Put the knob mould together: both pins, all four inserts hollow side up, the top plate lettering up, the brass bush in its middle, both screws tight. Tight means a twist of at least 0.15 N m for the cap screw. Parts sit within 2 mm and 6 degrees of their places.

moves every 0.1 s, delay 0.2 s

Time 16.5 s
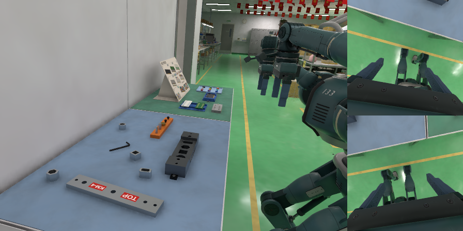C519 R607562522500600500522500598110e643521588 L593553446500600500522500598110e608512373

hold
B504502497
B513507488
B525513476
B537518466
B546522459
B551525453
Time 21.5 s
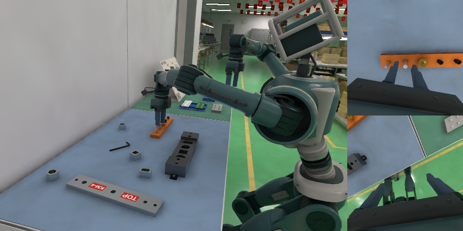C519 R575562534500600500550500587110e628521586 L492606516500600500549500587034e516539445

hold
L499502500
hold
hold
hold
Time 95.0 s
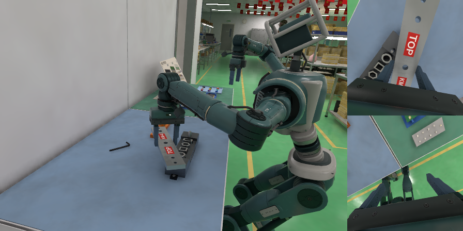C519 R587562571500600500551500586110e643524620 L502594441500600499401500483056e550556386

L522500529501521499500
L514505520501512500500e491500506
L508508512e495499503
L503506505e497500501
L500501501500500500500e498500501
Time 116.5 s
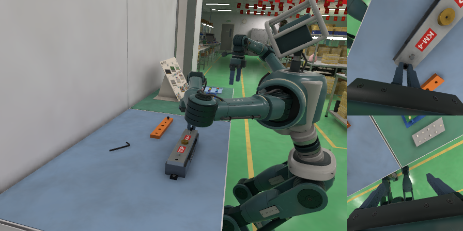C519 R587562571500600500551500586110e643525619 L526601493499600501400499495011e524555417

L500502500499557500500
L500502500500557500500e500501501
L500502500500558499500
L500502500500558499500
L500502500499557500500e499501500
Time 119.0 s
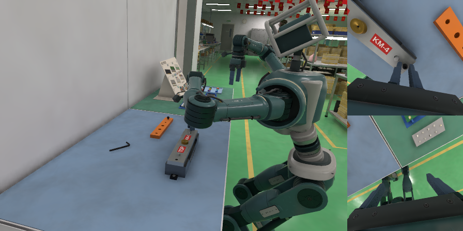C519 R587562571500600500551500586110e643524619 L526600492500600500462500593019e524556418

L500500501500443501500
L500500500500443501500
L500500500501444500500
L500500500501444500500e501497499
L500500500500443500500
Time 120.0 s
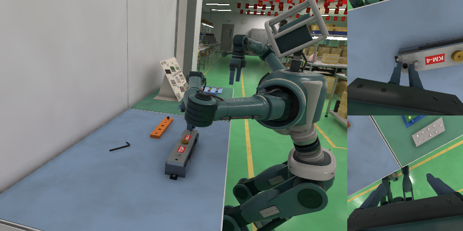C519 R587562571500600500551500586110e643524619 L526600493500600500445500416019e524555418

L500500500500443500500
L500500500500443500500
L500500500500447500481e500497501
L500500500500468500500
L500500500500489500500
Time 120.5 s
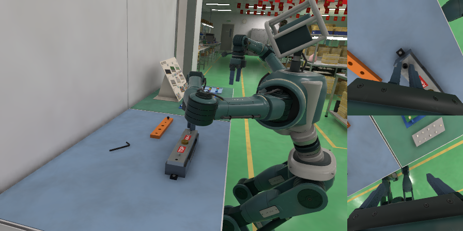C519 R587562571500600500551500586110e643524619 L526600492500600500558500418019e524554417

hold
hold
hold
L500500500500525500500
L500500500500549500500
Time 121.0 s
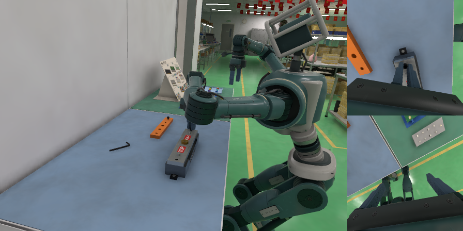C519 R587562571500600500551500586110e643524619 L526600492500600500572500431011e524553417

L500500500500556500500
L500500500500556500500e500500501
L500500500500557500500
L500500500500557500500
L500500500500557500500
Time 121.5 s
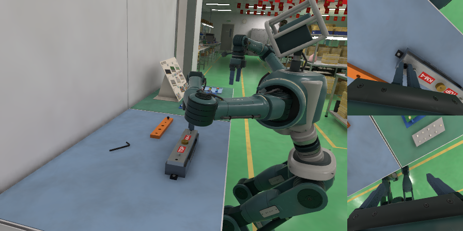C519 R587562571500600500551500586110e643524619 L526600492500600500501500400011e524554417

L500500500500557500500e500500501
L500500500499557500500
L500500500499557500500
L500500500500556500500
Re500500499 L500500500500556500500e500500499
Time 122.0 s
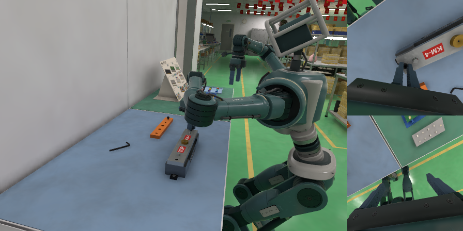C519 R587562571500600500551500586110e643524620 L526600493500600500412500453011e524555418

L500500499499557499500
L500500499499557499500
L500500500500557500500
L500500500500557500500
L499500500500557500500e501499499
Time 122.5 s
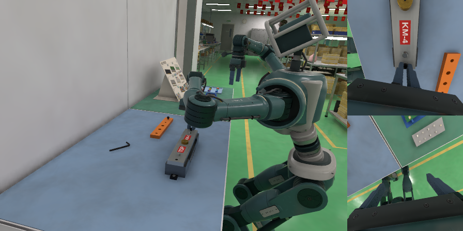C519 R587562571500600500551500586110e643524619 L526600493500600500418500557011e524556418

L499500500500557500500
L499500500499557500500
L499500500499557500500
L499500500500556500500
L499500500500556500500e499500500
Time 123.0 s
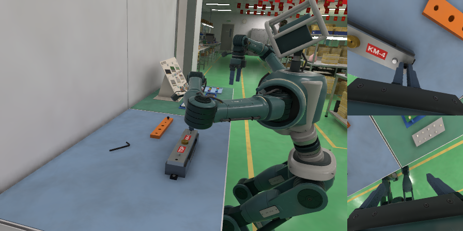C519 R587562571500600500551500586110e643524619 L526601492500600500513500599011e524557418

L499500500500557500500
L499500500500553500510
L499500500499533500509
hold
L501500500500502500500
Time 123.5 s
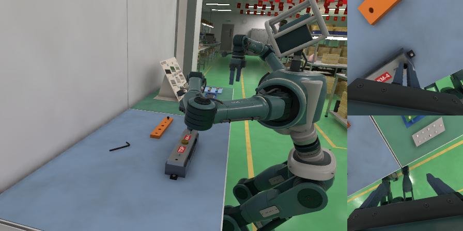C519 R587562571500600500551500586110e643524619 L526601492500600500593500537011e524558418

L501500500501496500500
L500499500500475500500e499497499
L500499500500454500500
L500499501500445500500
L500500500500443500500
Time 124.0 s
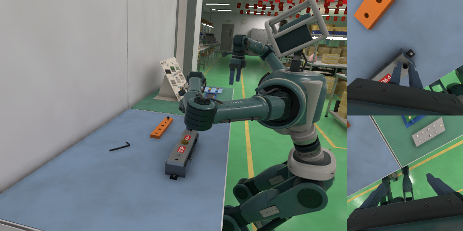C519 R587562571500600500551500586110e643524619 L526600492500600500590500543020e524558418

Re500500500 L500500500500443500500e501496499
L500500500500443501500
L500500500500443501500
L500500500501444500500
L500500500501443500500
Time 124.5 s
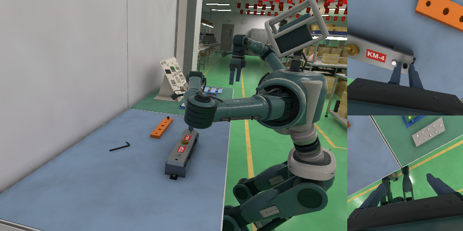C519 R587562571500600500551500586110e643524619 L526600492500600500505500600020e524556418

Re500500500 L500500500500443500500e501496499
L500500500500443500500
L500500500500443500500
L500500500500443500500
L500500500500443501500
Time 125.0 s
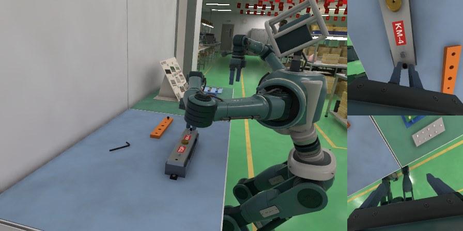C519 R587562571500600500551500586110e643524619 L526600492500600500414500551020e524556418

L500500500500443501500e501495498
L500500500501444500500
L500499500500443500500
L500500500500443500500
L500500500500443500500
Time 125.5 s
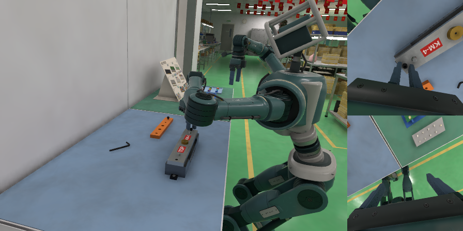C519 R587562571500600500551500586110e643525619 L526600492500600500415500447020e524555417

L500500500500443500500
L500500500500443501500e500496500
L500500500500444501500
L500500500500444500500
L500501500500447500480
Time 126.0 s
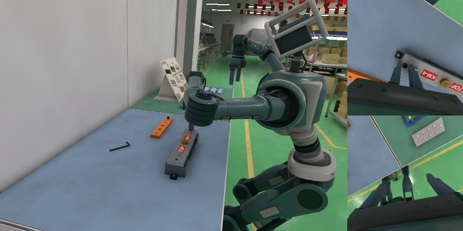C519 R587562571500600500551500586110e643524619 L526600492500600500508500400020e524554417

L500500500500467500500
L500500500500489500500
hold
hold
hold
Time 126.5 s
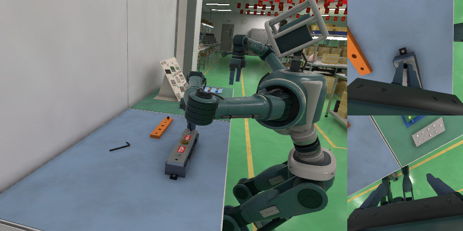C519 R587562571500600500551500586110e643524619 L526600492500600500572500431011e524554417

L500500500500524500500e500498500
Re499501501 L500500500500548500500
L500500500500556500500
L500500500500557500500e500501501
L500500500500557500500
L500500500500557500500
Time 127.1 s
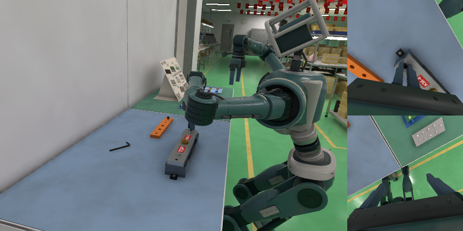C519 R587562571500600500551500586110e643524620 L526600492500600500523500403010e524554417

L500500500499557500500
L500500500499557500500
L500500500499557499500e500498500
L500500500500557500500
L500500500500557500500
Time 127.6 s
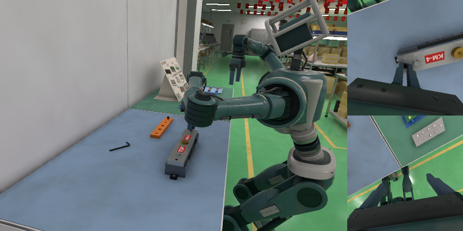C519 R587562571500600500551500586110e643524620 L526600492500600500424500435010e524555418

L500500500500557500500
L500500500500556500500
L500500500499556500500
L500500500499557500500e500498500
L500500500500557500500
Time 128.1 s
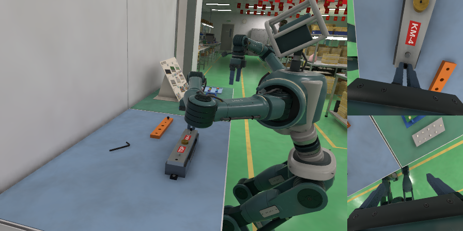C519 R587562571500600500551500586110e643524620 L526600493500600501407500537010e524556417

L499500500500557500500
L499500500499557500500
L499500500499557500500
L499500500500557500500
L499500500500557500500e500500500
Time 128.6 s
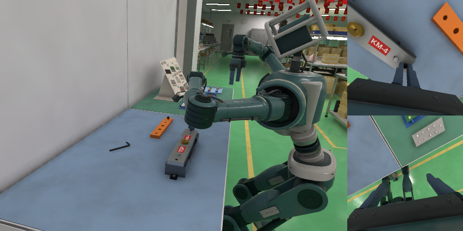C519 R587562571500600500551500586110e643525619 L526600492500600500490500600010e524557418

L499500500499557500500
L499500500499556500500
L499500500500552500510
L500500500500533500509
hold
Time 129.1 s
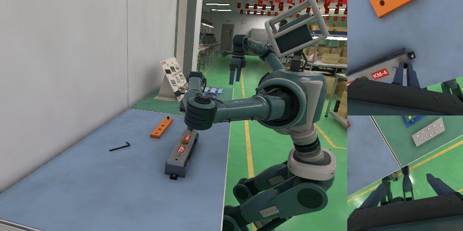C519 R587562571500600500551500586110e643524620 L526601492500600500584500555010e524558418

L500500500
L500500500500496500500
L500500500500476500500e499497500
L500500500500454500500
L500499500500445500500
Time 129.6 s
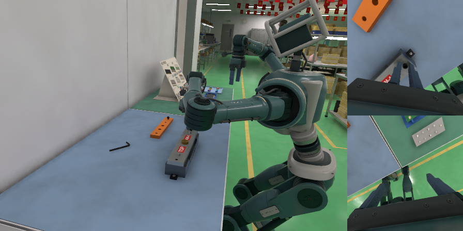C519 R587562571500600500551500586110e643524620 L526601492500600500595500530019e524558418

L500500500500443500500e499498500
L500500500500443500500
L500500500500443500500
Re500500499 L500501500500443500500e501497499
L500500500500443501500
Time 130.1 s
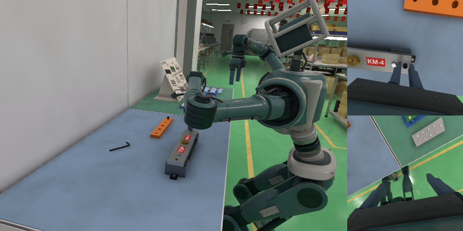C519 R587562571500600500551500586110e643524620 L526600492500600500527500596019e524557418

L500499500501443501500
L500500500501444500500
L500500500500444500500
L500500500500443500500e500497501
L500500500500443500500
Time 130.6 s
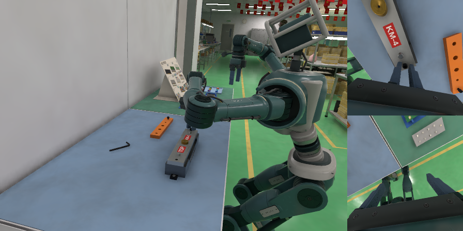C519 R587562571500600500551500586110e643524619 L526600492500600500427500568019e524556417

L500500500500443500500
L500500500500443501500e500498501
L500500500500443501500
L500500500501443500500
L500500500501443500500e501496500
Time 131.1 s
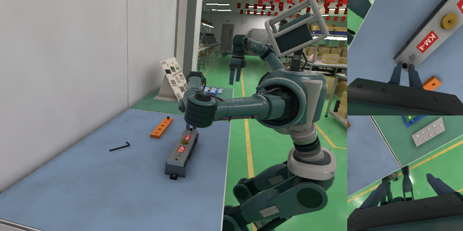C519 R587562571500600500551500586110e643524620 L526600492500600500406500467019e524555418

L500500500500443500500
L500500500500443500500
L500500500500443500500
L500500500500444500500
L500500500500444500500e500497501
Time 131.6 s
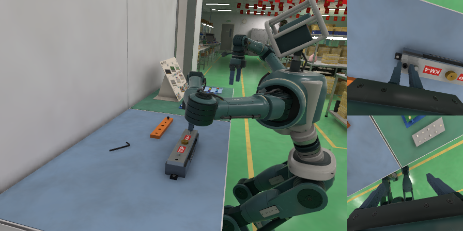C519 R587562571500600500551500586110e643524619 L526600492500600500486500401019e524554417

L500500500500447500481
L500500500500467500500
L500500500500489500500
hold
hold
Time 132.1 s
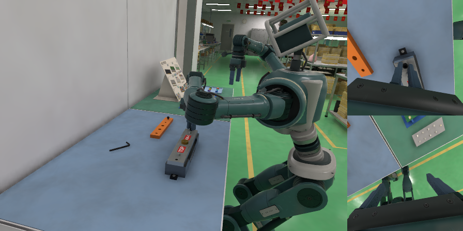C519 R587562571500600500551500586110e643524620 L526600492500600500571500430012e524554417

hold
L500500500500524500500
L500500500500548500500e500500501
L500500500500556500500
L500500500500557500500
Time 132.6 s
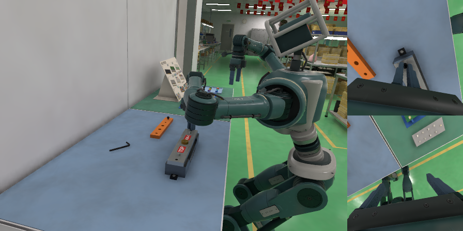C519 R587562571500600500551500586110e643524620 L526600492500600500552500415010e524554417

L500500500500557500500
L500500500500557500500e500499502
L500500500500557500500
L500500500500557500500
L500500500499557500500
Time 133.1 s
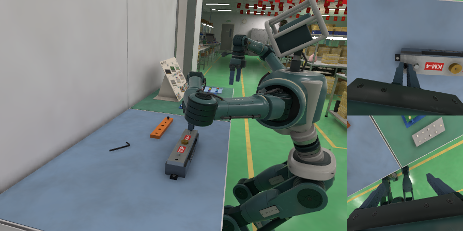C519 R587562571500600500551500586110e643524619 L526601492500600500449500414010e524554417

L500500500499556500500
L500500499500556500500e501499498
L500500499500557500500
L500500499500557500500
L500500499499557500500
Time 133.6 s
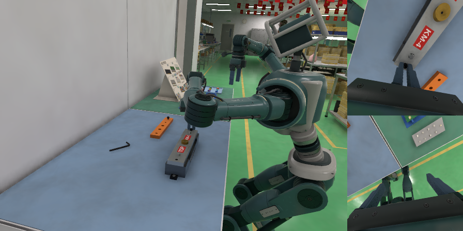C519 R587562571500600500551500586110e643524619 L526601493500600500400500505010e524555417

L500500500499557500500
L499500500499557500500e500498499
L499500500500557500500
L499500500500557500500
L499500500499557500500
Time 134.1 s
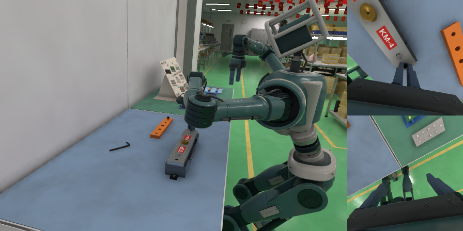C519 R587562571500600500551500586110e643525619 L526601492500600500459500591010e524556418

L499500500499556500500
L499500500500556500500
L499500500500557500500e500500500
L499500500500557500500
L499500500500553500510
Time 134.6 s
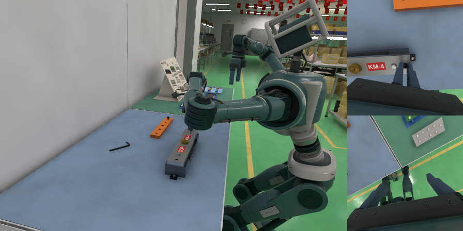C519 R587562571500600500551500586110e643525619 L526601492500600500562500579010e524558418

L499500500499533500509
hold
L501500500500501500500
L501500500500496500500
L500500500500476500500
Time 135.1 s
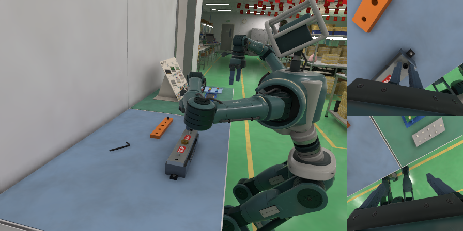C519 R587562571500600500551500586110e643524619 L526601492500600500596500528019e524558418

L500500501501454500500e499498499
L500500500501445500500
L500500500500443500500
L500500500500443500500e500497500
L500500500500443500500
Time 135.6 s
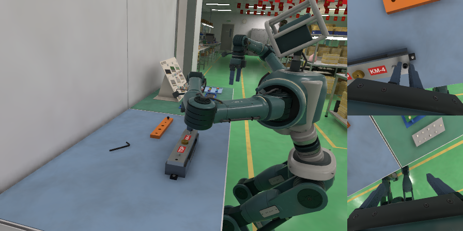C519 R587562571500600500551500586110e643524619 L526601492500600500556500583019e524557418

L500500500500443500500
L500500500500443500500
Re500500499 L500500500500443501500e501496499
L500500500500443501500
L500499500501443500500
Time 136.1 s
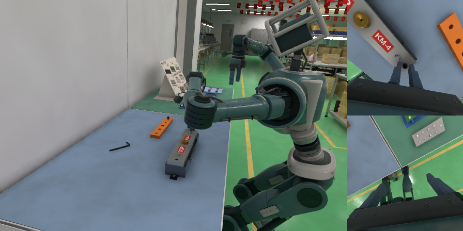C519 R587562571500600500551500586110e643524620 L526601492500600500452500588019e524557418

L500500500501444500500
L500501500500444500500
Re500500499 L500500500500443500500e500496500
L500500500500443500500
L500499500500443501500
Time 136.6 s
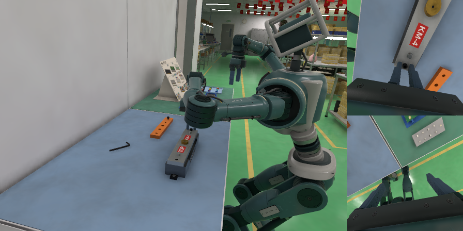C519 R587562571500600500551500586110e643524619 L526601492500600500400500499019e524556418

L500500500500443500500
L500500500500443500500
L500500500500443500500e500496500
Re498502501 L500500500500443501500
L500501500500443501500e500497500
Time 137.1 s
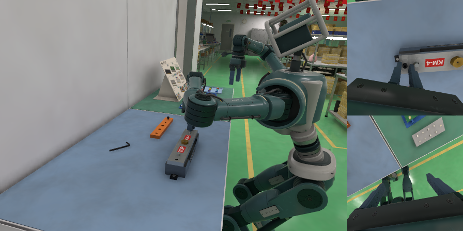C519 R587562571500600500551500586110e644524619 L526601492500600500455500411019e524555418

L500500500500443500500
L500499500501443500500
L500501500501447500481
L500500500500468500500
L500500500500489500500
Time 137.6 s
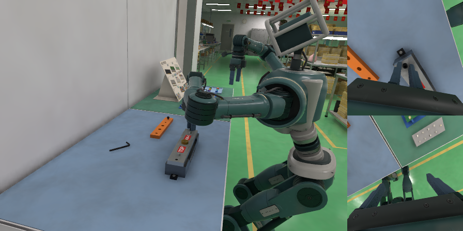C519 R587562571500600500551500586110e643524620 L526601492500600500558500419019e524554417

hold
hold
hold
L500500500500525500500
L500500500500549500500
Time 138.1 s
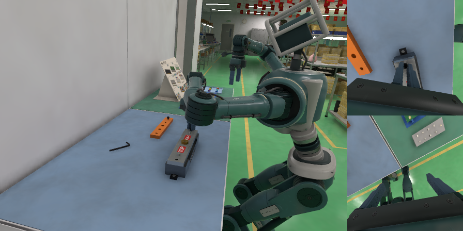C519 R587562571500600500551500586110e643524620 L526601492500600500573500431011e524554417

L500500500499556500500
L500500500499557500500
L500500500500557500500e500500501
L500500500500557500500
L500500500500557500500
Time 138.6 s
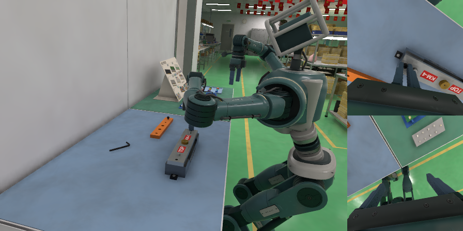C519 R587562571500600500551500586110e643524620 L526601492500600500490500401011e524555418

L500500500500557500500
L500500500500557500500
L500500500499557500500e499499500
L500500500499557500500
L500499500500557499500
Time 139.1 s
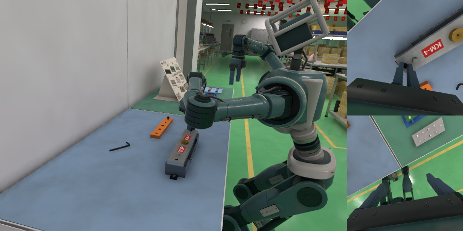C519 R587562571500600500551500586110e643524620 L526601493500600500407500463011e524556417

L500499500500557499500
L500500500500557500500
L500500500500557500500e500499499
L500500500500557500500
L499500500500557500500
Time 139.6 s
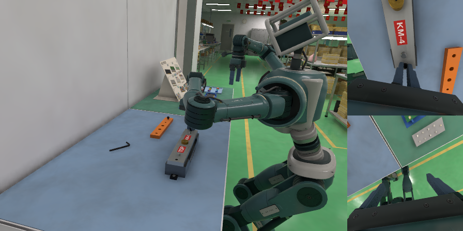C519 R587562571500600500551500586110e643523620 L526601493500600500425500566011e524557418

L499500500499557500500
L499500500499556500500
L499499500500556500500e500499499
L499499500500557500500
L499499500500555500500
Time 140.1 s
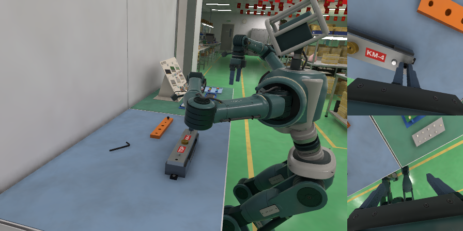C519 R587562571500600500551500586110e643523620 L526601492500600500523500597010e524558418

L500500500500485500500
hold
hold
hold
hold
